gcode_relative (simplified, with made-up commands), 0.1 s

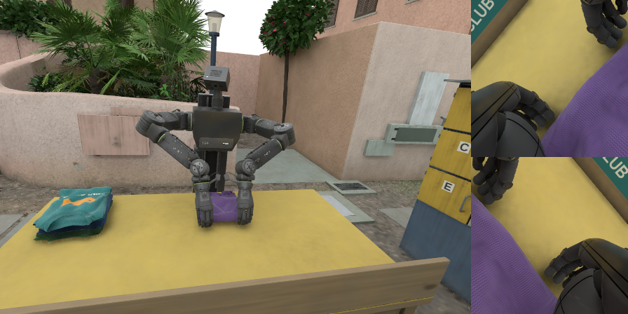R 595 -75 799, -13 -2 -99, 98 17 -13, 51, tips 12 7 104, 18 71 105, 3 71 105, -11 72 102, -23 73 92. L 596 62 800, -13 3 -99, -98 17 13, 51, tips 13 -7 104, 18 -71 106, 3 -71 105, -10 -71 102, -23 -73 92. Base. Camera 1367 -163 1329, -92 22 -32, 21 98 7

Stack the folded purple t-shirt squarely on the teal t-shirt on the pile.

T1 G91 G1 X-0.2 Y-0.2 Z-1.8
T1 M100 (thumb) -0.1 0.0 1.0
T2 G91 G1 X-0.6 Y0.1 Z-1.0 A0.0 B0.0 C0.0 S51.4
